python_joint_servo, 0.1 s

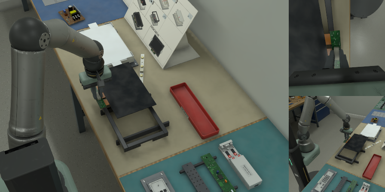R joints 41 18 -9 122 5 40 -53, 312 -310 91, 0 0 -100, 0 100 0, 12. Torso joints 426. Base. Camera -701 -29 1220, 61 -29 -74, -43 -90 0
arm.servo_j([0.719, 0.314, -0.151, 2.135, 0.081, 0.696, -0.926])
arm.gripper.move(0.012)
torso.move(0.426)
base.move(0.000, 0.000, 0.000)

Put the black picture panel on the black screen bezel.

arm.servo_j([0.777, 0.239, -0.178, 2.253, 0.068, 0.652, -1.004])
arm.gripper.move(0.000)
